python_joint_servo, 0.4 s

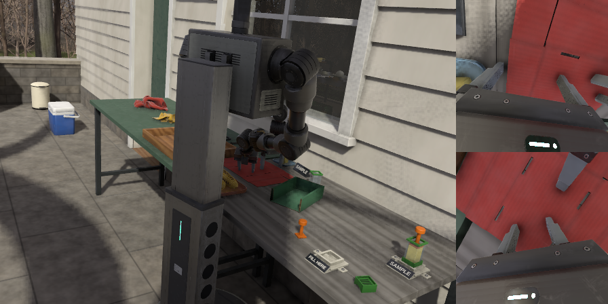R joints 29 -9 -83 71 -11 -66 66, 395 177 18, 41 24 -88, 50 -86 0, 56. L joints 70 4 -120 54 -54 2 41, 545 134 15, -4 1 -100, -97 25 4, 110. Torso joints 921. Base. Camera -1097 -1023 724, 71 63 -31, 68 -72 9
right.servo_j([0.502, -0.160, -1.442, 1.237, -0.190, -1.160, 1.159])
right.gripper.move(0.056)
left.servo_j([1.218, 0.077, -2.102, 0.938, -0.949, 0.041, 0.707])
left.gripper.move(0.110)
torso.move(0.921)
base.move(0.000, 0.000, 0.000)

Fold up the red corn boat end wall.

right.servo_j([0.506, -0.166, -1.451, 1.204, -0.194, -1.135, 1.170])
left.servo_j([1.216, 0.100, -2.095, 0.988, -0.947, 0.013, 0.722])
